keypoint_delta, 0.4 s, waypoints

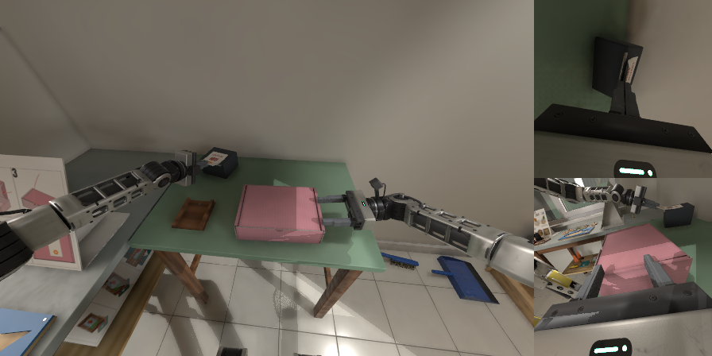R 170 423 337, -99 13 6, 6 0 100, 70. L -241 408 551, 32 43 84, 16 -90 40, 0. Base. Head 4 41. Camera 505, 0 66 75, 100 0 0

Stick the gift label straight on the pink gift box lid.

R501505499501509498501509499 L490445464501497500500505496 B500500500
